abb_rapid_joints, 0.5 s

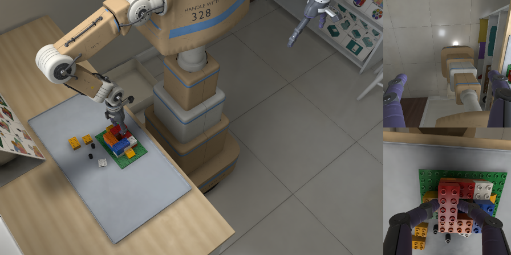R joints 11 83 -92 123 -12 -39 96, 56 -417 78, 0 0 -100, 100 3 0, 24, tips 0 -19 145, 0 22 146. L joints 139 7 -113 82 -84 49 -113, 383 142 538, 0 0 -100, 0 -100 0, 126, tips 0 75 146, 0 -74 147. Torso joints 627. Base. Camera 878 -799 1458, -39 38 -84, 62 78 6
T_ROB_R: MoveAbsJ [11.0,82.8,-91.5,122.7,-11.9,-39.1,96.2], vmax, fine, tool0;
T_ROB_R: g_MoveTo 24.4;
T_ROB_R: Set_thumb [0.0,-19.2,145.3];
T_ROB_R: Set_index [0.0,21.8,146.0];
T_ROB_L: MoveAbsJ [138.8,7.4,-113.4,82.2,-83.7,49.5,-112.7], vmax, fine, tool0;
T_ROB_L: g_MoveTo 126.1;
T_ROB_L: Set_thumb [0.0,74.6,146.0];
T_ROB_L: Set_index [0.0,-74.0,146.5];
Set_torso [627.2];
Set_base [0.0,0.0,0.0];

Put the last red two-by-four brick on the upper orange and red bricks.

T_ROB_R: MoveAbsJ [10.5,81.0,-91.6,119.8,-11.0,-38.1,95.5], vmax, fine, tool0;
T_ROB_R: g_MoveTo 9.8;
T_ROB_R: Set_thumb [0.0,-11.1,142.1];
T_ROB_R: Set_index [0.0,8.8,141.8];
T_ROB_L: MoveAbsJ [138.8,7.1,-113.5,81.9,-83.7,49.6,-112.8], vmax, fine, tool0;
